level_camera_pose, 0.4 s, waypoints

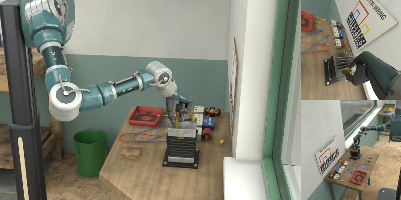R 96 650 1507, 0 100 -1, 76 1 65, 10, tips 14 29 124, 16 63 125, 7 45 63, -10 42 56, -22 42 51. Base. Camera 829, 0 36 93, 100 0 0
R524663627500600499576501565010t500500500i500500500m500500500r500500500l500500500 B500500500

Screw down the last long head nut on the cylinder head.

R525662627500600500502500600009i499501500m500498507r500499507l501498506
